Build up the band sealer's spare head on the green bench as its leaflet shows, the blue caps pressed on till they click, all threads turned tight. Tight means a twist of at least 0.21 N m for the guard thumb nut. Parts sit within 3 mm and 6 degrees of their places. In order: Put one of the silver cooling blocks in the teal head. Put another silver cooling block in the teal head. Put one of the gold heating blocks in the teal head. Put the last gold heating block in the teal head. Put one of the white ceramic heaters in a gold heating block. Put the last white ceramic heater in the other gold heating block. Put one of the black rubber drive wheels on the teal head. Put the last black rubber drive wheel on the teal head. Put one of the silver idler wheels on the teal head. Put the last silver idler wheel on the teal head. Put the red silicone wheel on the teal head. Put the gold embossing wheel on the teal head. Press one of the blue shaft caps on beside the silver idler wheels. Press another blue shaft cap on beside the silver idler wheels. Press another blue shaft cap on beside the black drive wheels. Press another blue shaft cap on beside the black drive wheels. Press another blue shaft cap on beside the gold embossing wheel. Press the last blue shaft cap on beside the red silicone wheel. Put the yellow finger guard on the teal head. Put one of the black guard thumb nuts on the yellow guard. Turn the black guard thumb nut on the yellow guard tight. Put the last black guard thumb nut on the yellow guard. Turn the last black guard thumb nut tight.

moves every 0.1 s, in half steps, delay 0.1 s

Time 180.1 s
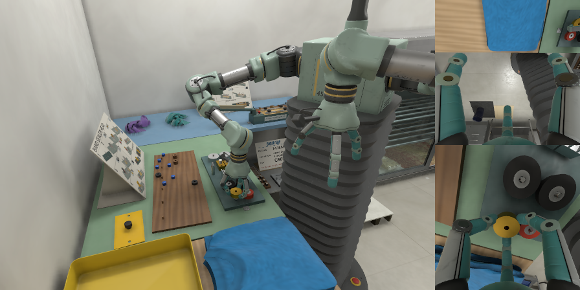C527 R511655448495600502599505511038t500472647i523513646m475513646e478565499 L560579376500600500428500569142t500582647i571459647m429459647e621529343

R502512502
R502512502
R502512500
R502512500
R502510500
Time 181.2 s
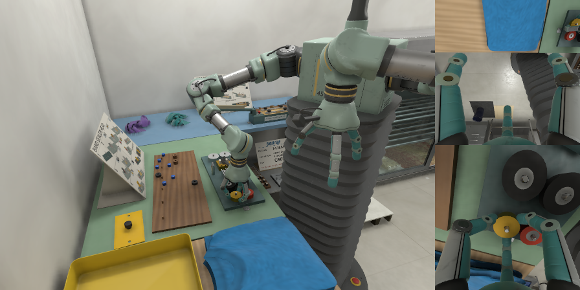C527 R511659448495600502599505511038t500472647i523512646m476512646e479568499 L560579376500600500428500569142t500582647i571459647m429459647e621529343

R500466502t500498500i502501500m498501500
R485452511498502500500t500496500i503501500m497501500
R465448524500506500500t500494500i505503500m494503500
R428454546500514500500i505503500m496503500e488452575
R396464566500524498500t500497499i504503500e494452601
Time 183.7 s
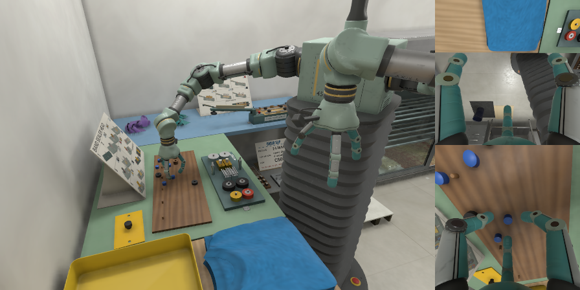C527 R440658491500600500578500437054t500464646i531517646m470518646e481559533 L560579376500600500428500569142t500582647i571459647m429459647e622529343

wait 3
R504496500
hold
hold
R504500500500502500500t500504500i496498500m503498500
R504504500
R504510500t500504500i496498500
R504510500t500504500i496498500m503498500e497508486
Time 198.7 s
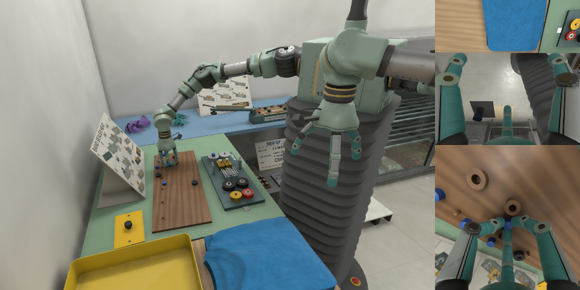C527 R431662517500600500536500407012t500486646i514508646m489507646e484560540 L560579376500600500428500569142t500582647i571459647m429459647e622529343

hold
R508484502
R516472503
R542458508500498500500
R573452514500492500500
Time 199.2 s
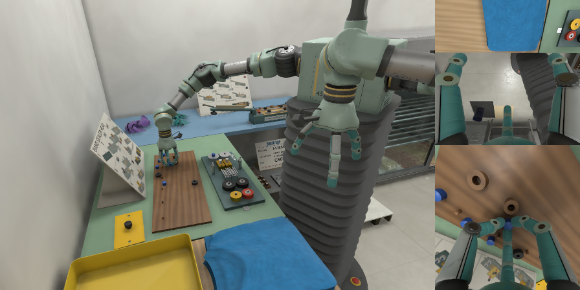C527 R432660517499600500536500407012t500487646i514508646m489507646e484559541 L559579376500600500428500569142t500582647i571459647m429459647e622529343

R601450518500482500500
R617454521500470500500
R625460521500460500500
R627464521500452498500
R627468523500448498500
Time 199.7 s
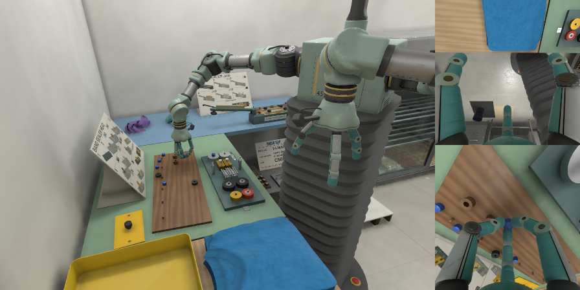C527 R450652521499600500548501412012t500487646i514508646m489507646e492550558 L560579376500600500428500569142t500582647i571459647m429459647e622529343

R627472523500448498500
R629474523498448500500
R629478523498448500500
R631482523498446498500e553478553
R629488523500448498500
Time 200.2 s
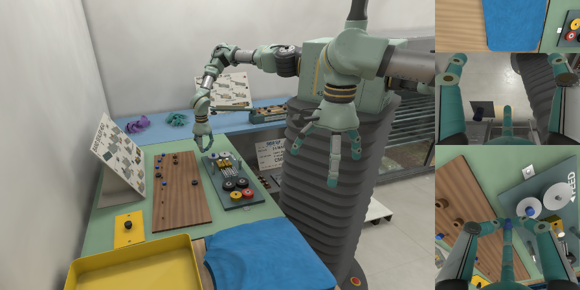C527 R477647526499600500578501437012t500487646i514508646m489507646e504544572 L560579376500600500428500569142t500582647i571459647m429459647e622529343

R623496521500450498500
R611506520500456500500
R585514513500466500500
R557520509500478500500
R530518504
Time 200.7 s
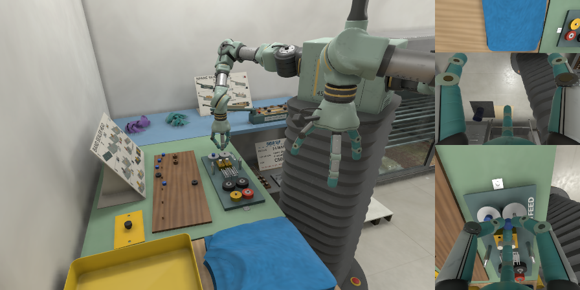C527 R497647530499600500593501462012t500487646i514508646m489507646e512540579 L560579376500600500428500569142t500582647i571459647m429459647e621529343

R514514501
R506510500i487492493m513494494
R502508500
hold
Rt500508496i489493494m511495494
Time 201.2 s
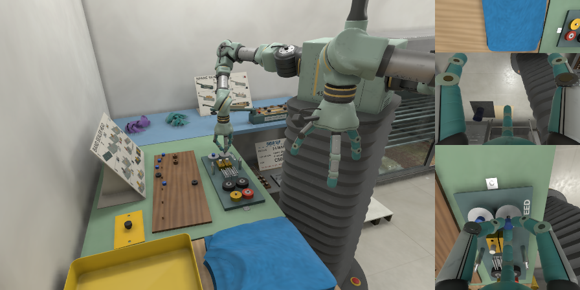C527 R501651530500600500594500467012t500487646i514508646m489507646e511541578 L559579376500600500428500569142t500582647i571459647m429459647e621529343

Rt500506497i491495495m509496495
hold
hold
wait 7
R504500502
R506502502
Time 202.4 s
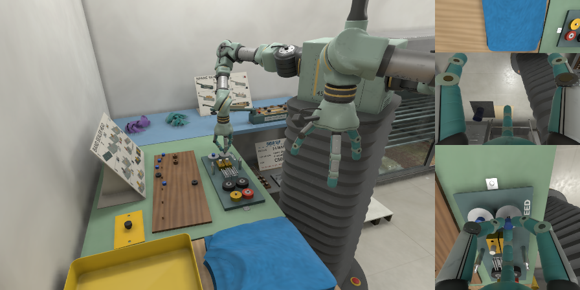C527 R501651530500600500594500467013t500486646i514508646m489507646e511541578 L560579376500600500428500569142t500582647i571459647m429459647e621529343

R506506502
R504508502
R504508500
R502508500
R504508500
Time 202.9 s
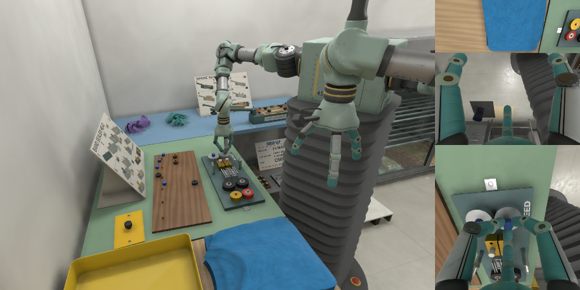C527 R501653530500600500594500467013t500486646i514508646m489507646e510542577 L560579376500600500428500569142t500582647i571459647m429459647e621529343

R502506500
R504504500
Rm508495495
hold
hold
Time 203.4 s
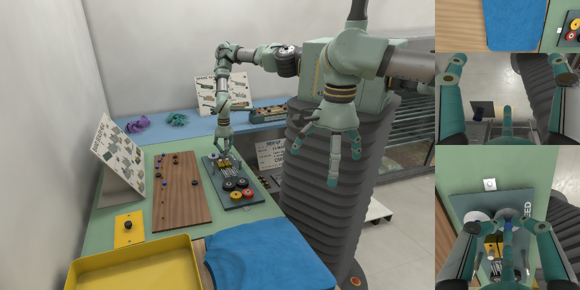C527 R501654530500600500594500467013t500486646i514508646m489507646e509543576 L560579376500600500428500569142t500582647i571459647m429459647e621529343

Rt500508497i489494495m510494495
R502500500t500512494i483491490m516491490
R502506500t500514493i481489489m519490489
R502510500m519490488
R502512502t500515492i480488487m520489487
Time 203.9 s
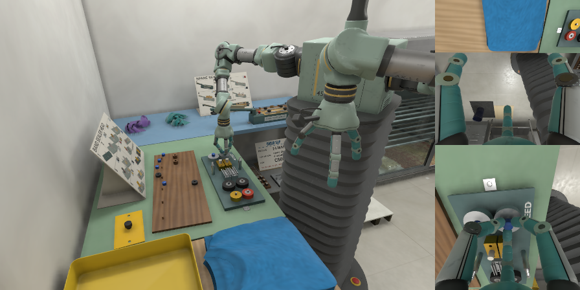C527 R501655530500600500594500467012t500487646i513508645m489506646e508543576 L560579376500600500428500569142t500582647i571459647m429459647e621529343

Rt500517490i478487485m522488485
Rt500519489i475486483m524487483
Rt500520488i474485482m525487482
hold
Ri475485482
hold
Rt500516492i479488487m520489487
R504502500t500506497i491495496m508496496
R504494500t500499500i501500500m499500500
R502484500t500498500i502501500m499501500
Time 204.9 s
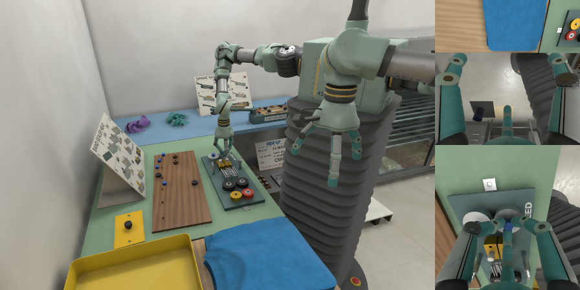C527 R501655530499600500594501467012t500487646i514508645m489506645e508543576 L560579376500600500428500569142t500582647i571459647m429459647e621529343

R500472498t500497500i502502500m498502500
R483464485t500497500i503502500m497502500
R460460466500498500500t500490500i508505500m490506500
R427466442500494500500i507504501
R397474420500488500500t500492501m492504501
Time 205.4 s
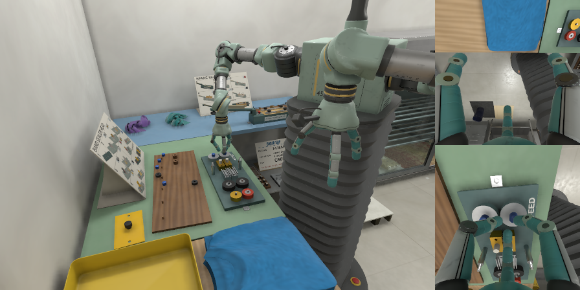C527 R497650527500600500595500467027t500479646i520511646m482511646e509542577 L560578376500600500428500569142t500582647i571459647m429459647e621529343

R374482405500482500500
R364486396500478500500
R362492392500474500500
R362496390500472500500e418534390
R362500390498472500500
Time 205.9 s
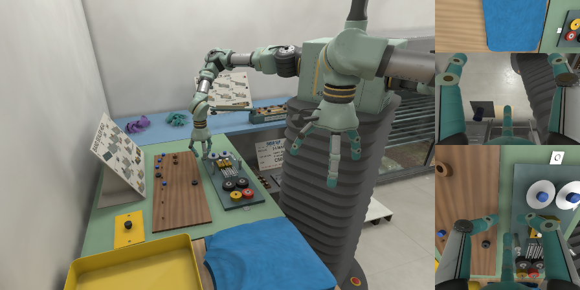C527 R472648509500600500598500480037t500474647i523513646m477513647e497548564 L559579376500600500428500569142t500582647i571459647m429459647e621529343

R360504392500472502500
R362510394500472502500
R368516397500472502500
R385522410500474502500
R406526425498476502500
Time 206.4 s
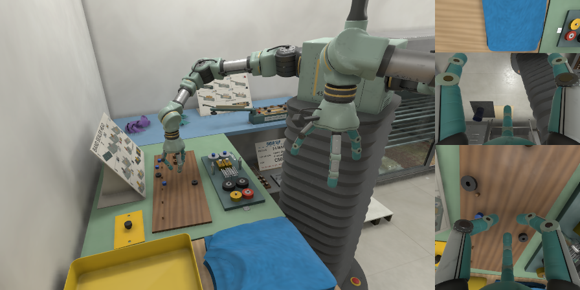C527 R444650487501600500600499500037t500474647i523513646m477513647e482555539 L560579376500600500428500569142t500582647i571459647m429459647e622529343

R437528449498482502500
R462528470500488502500
R483520487
R496514496500496502500
R500510500
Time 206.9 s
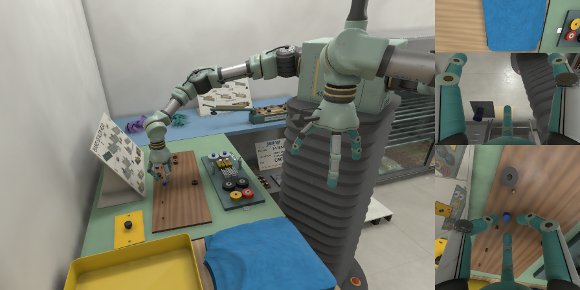C527 R433656479501600500600499510037t500474647i523513646m477513647e479562520 L560579376500600500428500569142t500582647i571459647m429459647e622529343

R502506500
hold
R504500500
hold
hold
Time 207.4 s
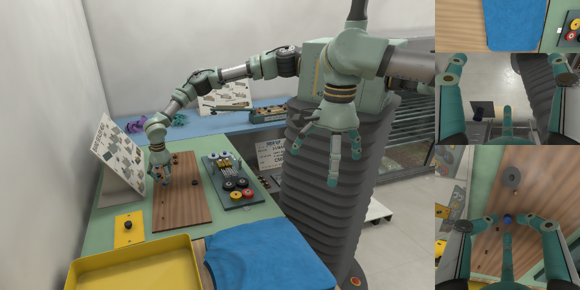C527 R433658478500600500599500511037t500474647i523513646m477513647e479563519 L560579376500600500428500569142t500582647i571459647m429459647e622529343

hold
R502506502t500504500i497498500m503498500
R502516502t500505500i496498500m504498500
R502520502t500505500m504498500
R502518502t500505500i496498500m504498500
R502510502t500505500i496497500m504498500
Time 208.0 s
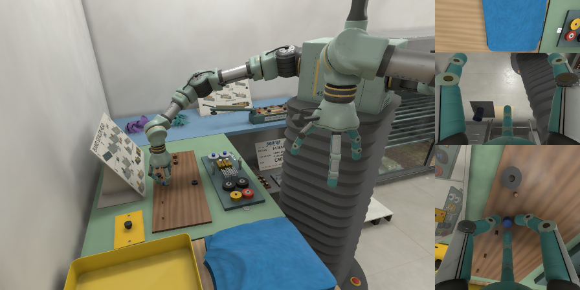C527 R432660479500600500599500511029t500478647i520512647m480512647e479565518 L560579376500600500428500569142t500582647i571459647m429459647e622529343

Rt500505500i496497500m504497500
Rt500505500i496497500m504497500
R504496500t500505500i496498500m505497500
Rt500505500i496498500m505498500
Ri495498500m503499500
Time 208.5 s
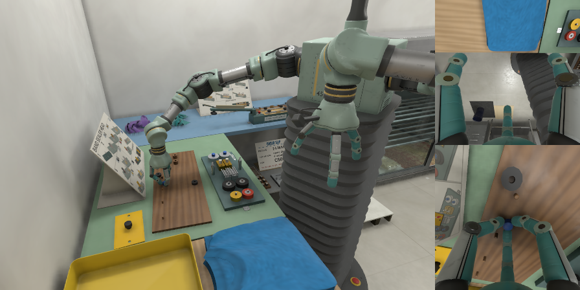C527 R432662479500600500599500511016t500485647i515508647m485508647e479566518 L560579376500600500428500569142t500582647i571459647m429459647e622529343

Rt500503498i497498498m504498498
Rt500506496i491495495m509494495
Rt500508495i490494493m511493493
Rt500508496
Ri491495495
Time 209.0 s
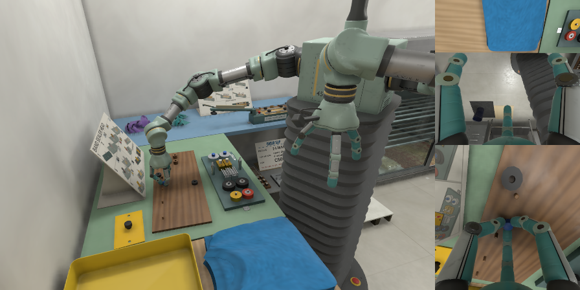C527 R432662479500600500599500511013t500487646i513507646m487507647e479566518 L560579376500600500428500569142t500582647i571459647m429459647e622529343

Rm510495495
R504494500
R508484500
R518472497
R546458493500502500500
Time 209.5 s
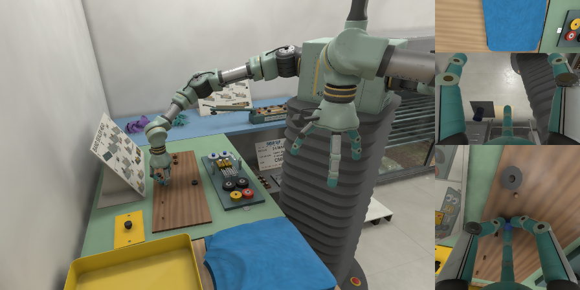C527 R433661479500600500599500511013t500487646i513507646m487508646e479565518 L560579376500600500428500569142t500582647i571459647m429459647e622529343

R577452488500504500500
R603452482500508500500e501456548
R619456479500512500500
R627460479500516500500i490495495m510494494
R631464479500520500500t500509496i489494495m511493494
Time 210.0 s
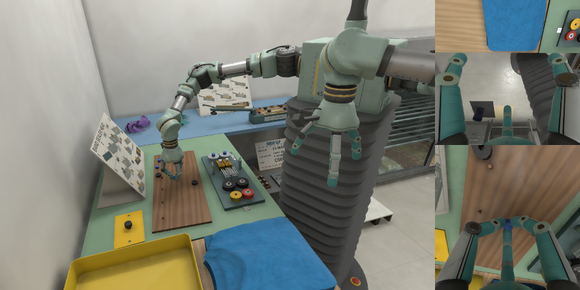C527 R446654476500600500600500507013t500487646i513507646m487508646e479558527 L560579376500600500428500569142t500582647i571459647m429459647e622529343

R631468479500522500500t500510496i488494494m513492493
R631472479500522498500t500510495i487493493m513492492
R631476477500522498500i488494494m512493494
R633478476500522498500t500507497i491495496m509494495
R633484476500522500500
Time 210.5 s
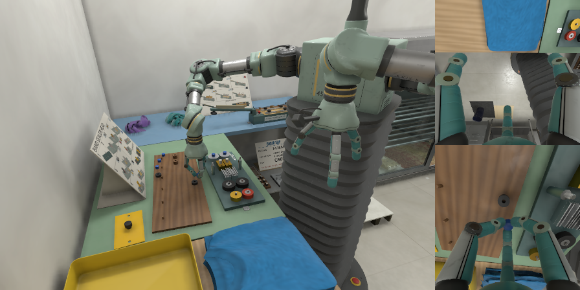C527 R474648471500600500600500492012t500487646i513508646m487508646e481555533 L560579376500600500428500569142t500582647i571459647m429459647e621529343

R633488478500520500500i491495495m510494495
R627498479500520500500
R615506479500518498500e492524456
R587514485500514498500
R558520491
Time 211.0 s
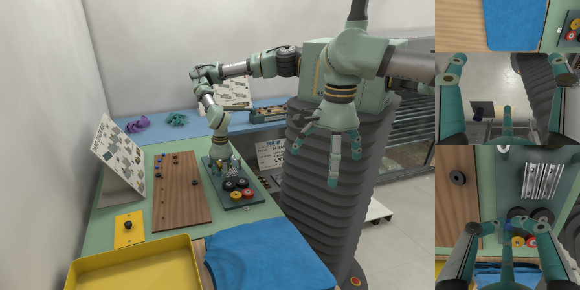C527 R499647467500600500598500478013t500487647i513507646m487507646e480559529 L560579376500600500428500569142t500582647i571459647m429459647e621529343

R530520496
R514516499
R506510500
R504506502
hold
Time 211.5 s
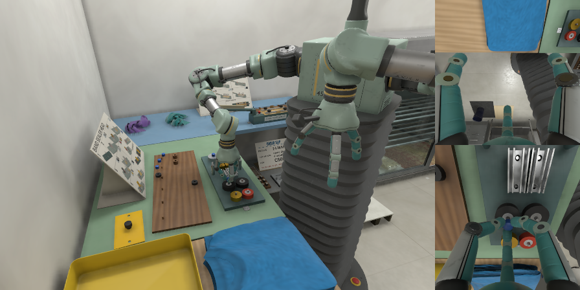C527 R504651466500600500597500476013t500487647i513507646m487507646e480562525 L560579376500600500428500569142t500582647i571459647m429459647e621529343

R502500500
hold
R502498500
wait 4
R502498502
hold
hold
hold
R500502502
R500504502
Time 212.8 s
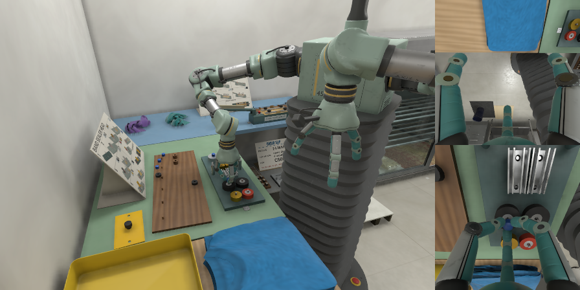C527 R504651466500600500597500476013t500487647i513507646m487507646e480563525 L560579376500600500428500569142t500582647i571459647m429459647e621529343

R500506502
R502508502t500508496i492495496
R502508500
R502508500
R502508500
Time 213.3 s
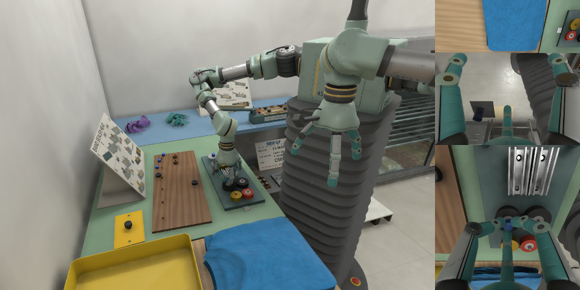C527 R503653466500600500597500476013t500487646i513507646m487507646e480563525 L560579376500600500428500569142t500582647i571459647m429459647e621529343

R502506502
hold
hold
hold
Rt500509496i489493494m512492493
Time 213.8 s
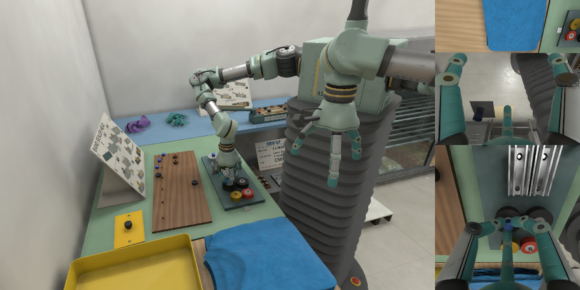C527 R503654466500600500597500476013t500487646i513508646m487508647e480564525 L560579376500600500428500569142t500582647i571459647m429459647e621529343

R502502502t500514493i483490490m518489489
R502506502t500515492i482489488m520488487
R502510502
R502512502t500516491i479487487m522487485
R502512502t500518489i477486485m525486483
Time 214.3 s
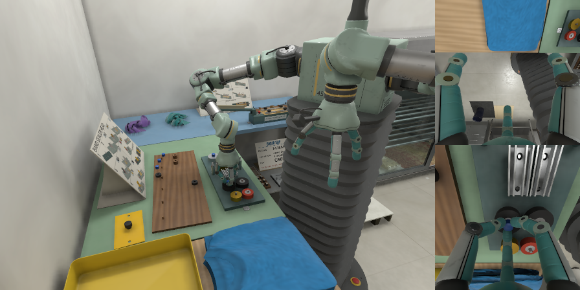C527 R503655466500600500597500476011t500488646i513507645m487507646e480565525 L560579376500600500428500569142t500582647i571459647m429459647e621529343

Rt500520487i475485482m527484480
Rt500520488
Rm526484481
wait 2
R502502502t500510495i486492493m514492492
R502494502500502500500t500501500i499500500m501500500
R502482502t500498500i501501500m499501500
R500466502t500497500i502501500m498501500
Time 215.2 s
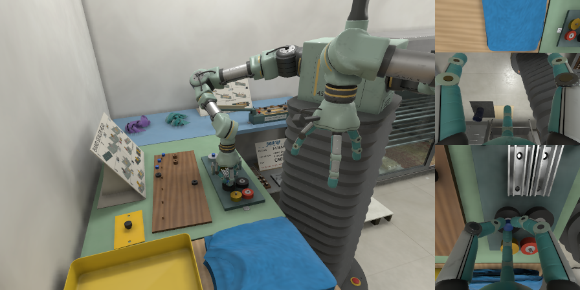C527 R503655466500600500597500476012t500488646i513507646m487508646e480565525 L560579376500600500428500569142t500582647i571459647m429459647e621529343

R492446508t500496499i503501499m498501499
R477430521t500491500i507504500m494503499
R449434549t500489500i508505500m492504500
R418448573t500491501i507504501m493504501
R389466596
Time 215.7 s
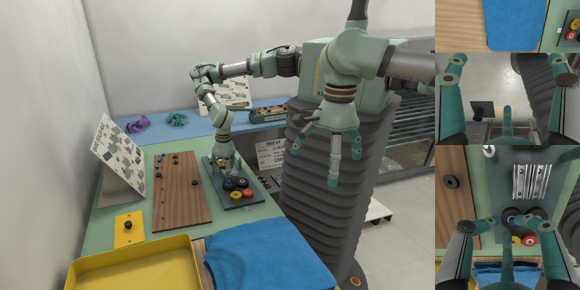C527 R500646469500600500597500475028t500479646i519511646m481511646e481559531 L560579376500600500428500569142t500582647i571459647m429459647e621529343

R372480609t500498501
R364490618
R365500620t500499500
R370512616
R382524605
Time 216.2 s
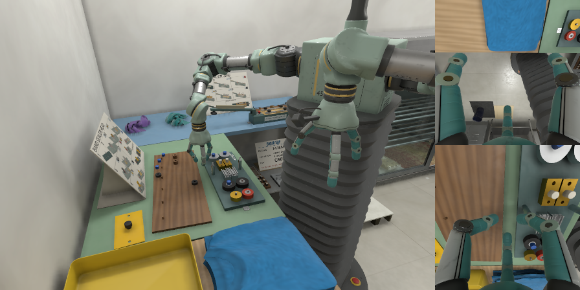C527 R473642492501600500597499475037t500473647i523513646m477513647e488551552 L559579376500600500428500569142t500582647i571459647m429459647e621529343

R406542581e502502504
R435556558e491510484
R466558532
R485546515
R496528506
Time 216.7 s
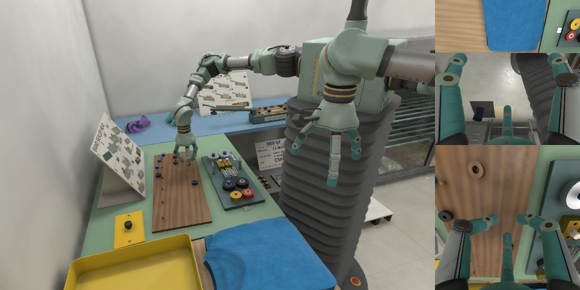C527 R457652506501600499597499475037t500473646i523513646m477513647e489551554 L559579376500600500428500569142t500582647i571459647m429459647e622529343

hold
R504502502500500502500
hold
hold
hold
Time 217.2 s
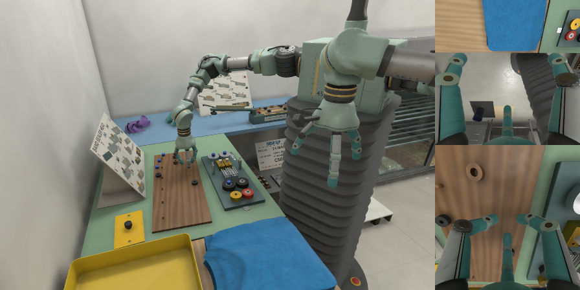C527 R456655506500600500597500475037t500473646i523513646m477513647e489553552 L560579376500600500428500569142t500582647i571459647m429459647e622529343

B499500501
B494496508
B483488521
B471479536
B461472548
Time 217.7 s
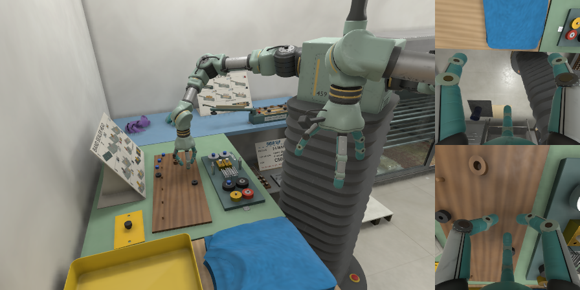C527 R456655504500600500598500479037t500473646i523513646m477513647e488553553 L564579377501600501425500566142t500582647i571459647m429459647e626529347

B455467557
B451464562
B452464562
B456467557
B462472548
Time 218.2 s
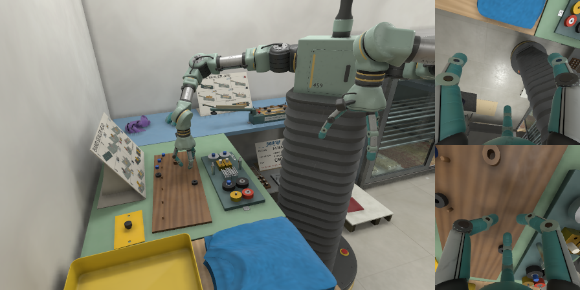C527 R456654502500600499600500500037t500473646i523513646m477513647e477553555 L589578402500600500413500549142t500582647i571459647m429459647e654529382

B471480537
B483488522
hold
hold
hold
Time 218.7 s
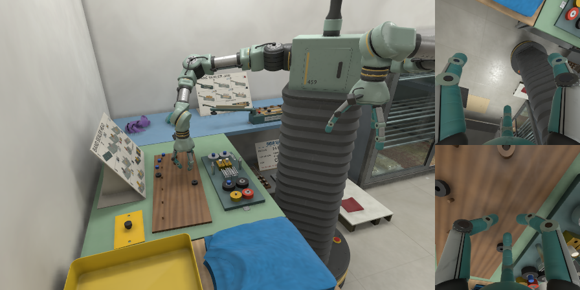C527 R456655500500600499600500509037t500473646i523513646m477513647e470553553 L597578412500600500409500540142t500582647i571459647m429459647e667529403

hold
hold
hold
hold
hold
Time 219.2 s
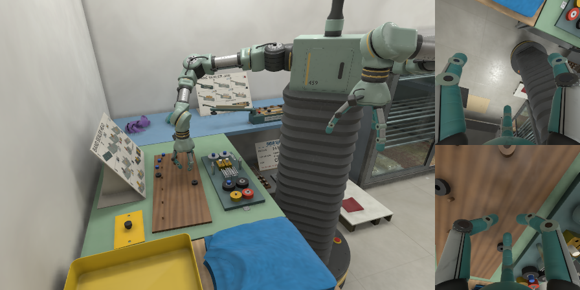C527 R456655500500600499600500509037t500473646i523513646m477513647e471553554 L597578412500600500409500540142t500582647i571459647m429459647e666529402

hold
R498488500 L504500498
R488478507
R461468518500502500500
R434466530500506500500
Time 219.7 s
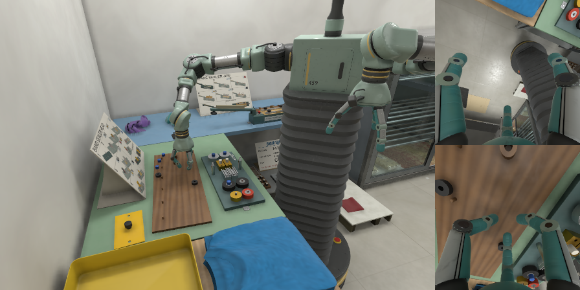C527 R455654499500600500600500510037t500473646i523513646m477513647e471552555 L597579411500600500409500540142t500582647i571459647m429459647e666529402

R400470542500510500500
R375478549500512500500
R363490552500514500500
R367504550500516500500
R386518542500516502500
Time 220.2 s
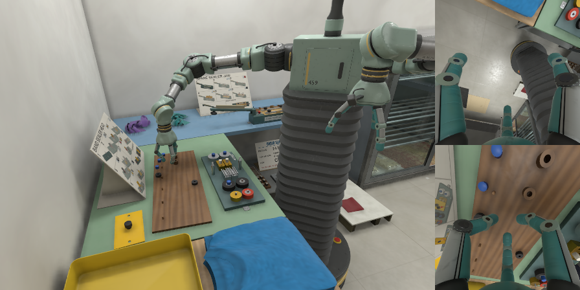C527 R432650508501600500600499502037t500473646i523513646m477513647e471552555 L597579412500600500409500540142t500582647i571459647m429459647e666529402

R410526533500516502500
R441530523500512502500
R469528516500508502500
R488520509
R498514504
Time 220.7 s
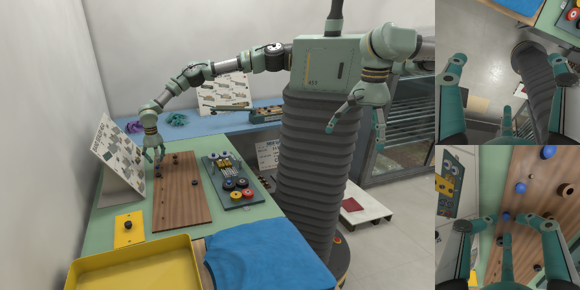C527 R417655513501600500600499494037t500473646i523513646m477513647e470559544 L597579412500600500409500540142t500582647i571459647m429459647e666529402

R500508502
R502506502
hold
hold
hold
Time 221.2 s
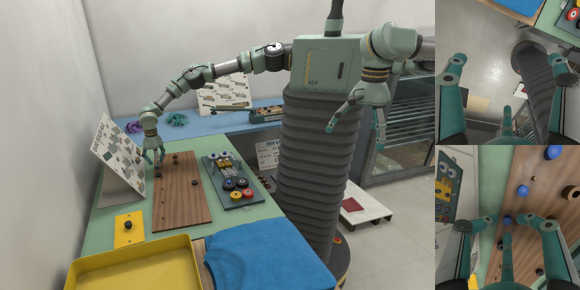C527 R417658514500600500600500493037t500473646i523513646m477513647e470562542 L597579412500600500409500540142t500582647i571459647m429459647e666529402

hold
hold
hold
R506494502
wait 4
R504506498t500505500i496498500m504498500
R504516498500502502500
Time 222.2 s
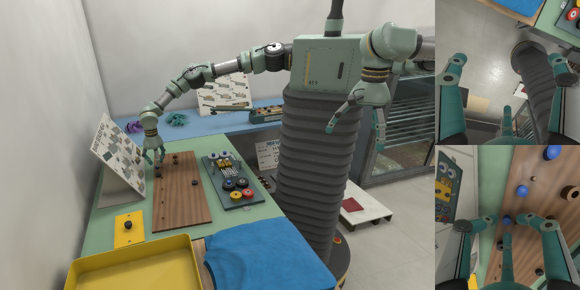C527 R417657514500600500600500493037t500473646i523513646m477513647e470561543 L597579412500600500409500540142t500582647i571459647m429459647e666529402

R504522498i496498500m505498500
R502520500t500505500i496497500m505497500
R504512500t500505500i496497500m504497500
Ri496497500m504497500
Rt500505500i496498500m505497500
